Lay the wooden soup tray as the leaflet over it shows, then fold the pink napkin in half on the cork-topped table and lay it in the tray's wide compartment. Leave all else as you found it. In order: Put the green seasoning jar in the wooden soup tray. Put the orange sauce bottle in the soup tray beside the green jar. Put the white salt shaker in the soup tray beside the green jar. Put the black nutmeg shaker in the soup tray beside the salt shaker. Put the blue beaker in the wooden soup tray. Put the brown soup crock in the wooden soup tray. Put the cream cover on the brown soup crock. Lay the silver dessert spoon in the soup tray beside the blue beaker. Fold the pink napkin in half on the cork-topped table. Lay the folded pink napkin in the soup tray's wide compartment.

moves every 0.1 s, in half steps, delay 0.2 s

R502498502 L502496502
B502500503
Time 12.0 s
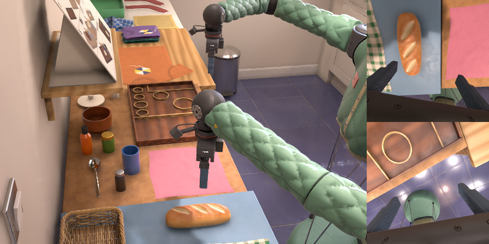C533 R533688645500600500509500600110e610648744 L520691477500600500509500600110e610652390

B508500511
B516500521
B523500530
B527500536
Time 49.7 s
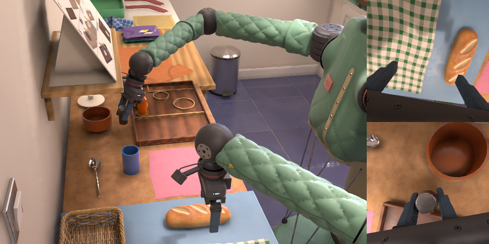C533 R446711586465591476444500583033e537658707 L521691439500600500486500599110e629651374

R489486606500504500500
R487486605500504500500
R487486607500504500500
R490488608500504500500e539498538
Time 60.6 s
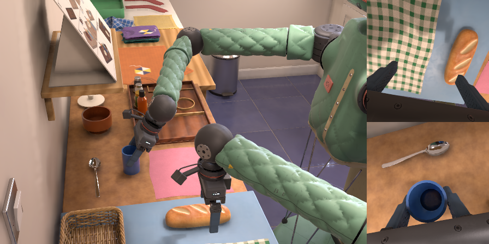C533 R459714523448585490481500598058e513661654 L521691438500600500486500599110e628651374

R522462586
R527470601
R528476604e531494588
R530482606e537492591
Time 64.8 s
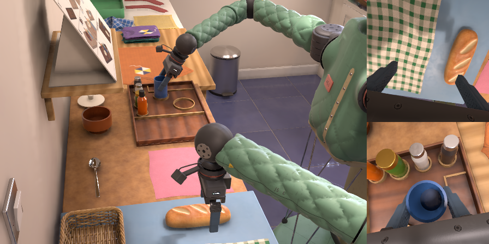C533 R477713645448585490481500598058e587655748 L521691439500600500486500599110e628652374

hold
R502498500500500500510
R502498500500500500509
hold
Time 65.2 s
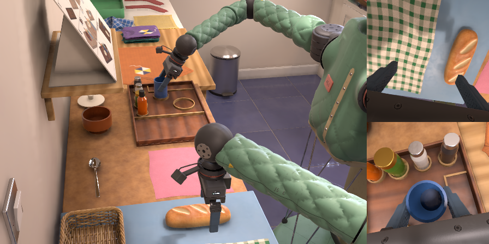C533 R477714645448585490481500598058e587655748 L521691439500600500486500599110e628652374

hold
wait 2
R512482500
R522466502
R525458505
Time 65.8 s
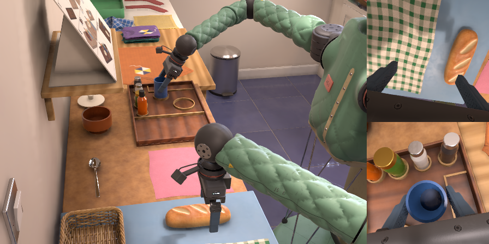C533 R478714645448585490481500598067e587655748 L521691439500600500486500599110e628652374

R524460503
R511466498
R494476491500502500500
R468482477500504502500
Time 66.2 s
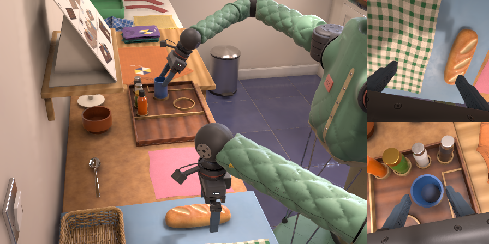C533 R482705646448585490481500598067e590654750 L521691439500600500486500599110e628652374

R448484465500506502500
R434484454500510502500e410498451
R425482446500510502493
R422482441500510502500
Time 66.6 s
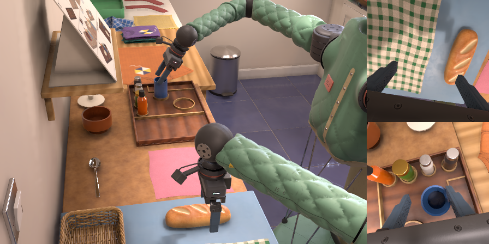C533 R474702640447584492484500599067e578653743 L521691439500600500486500599110e628652374

R424486440500510502488
R426492434499510504500
R430500433501510504491e411502425
R433504429501510504500e411502417
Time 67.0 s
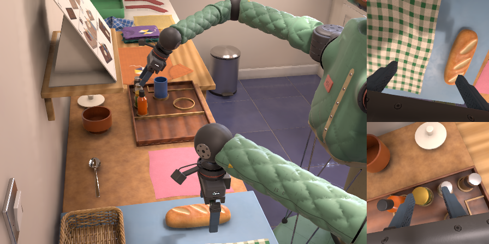C533 R456699627446584495492500600051e559654730 L521691439500600500486500599110e628652374

R435506428499510504495e417506416 Le487498502
R441512429500510502500
R443510429500510502500
R449512439500508502500
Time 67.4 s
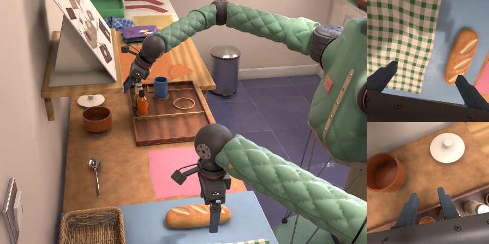C533 R441701611444583500500500600037e542654713 L521691438500600500486500599110e629651374

R457512449499506504500
R469514469499504504500
R480514488500504502500
R490508500e486502479
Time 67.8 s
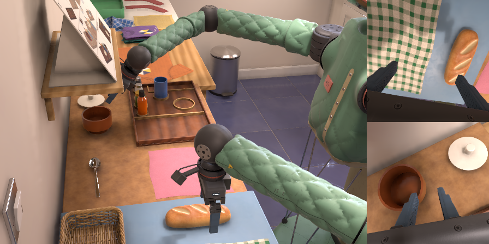C533 R430705598443582503506500600037e532657701 L521691438500600500486500599110e629651374

Re491498486
hold
hold
hold
